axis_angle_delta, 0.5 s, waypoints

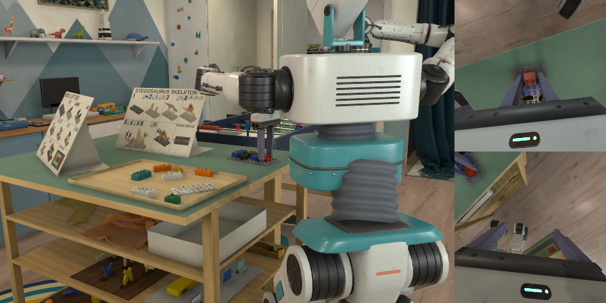R 369 -218 233, 0 0 -100, -2 -100 0, 128. L 529 70 27, 0 0 -100, -60 80 0, 42. Base. Camera -982 537 394, 96 -20 -22, -21 -98 -2

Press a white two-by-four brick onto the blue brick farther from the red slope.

right position: 0.0 0.0 0.0
left position: -0.4 1.2 2.8; rotation: 0.00 0.05 1.00 1.5; gripper: 4.8
base: 0.0 0.0 0.0
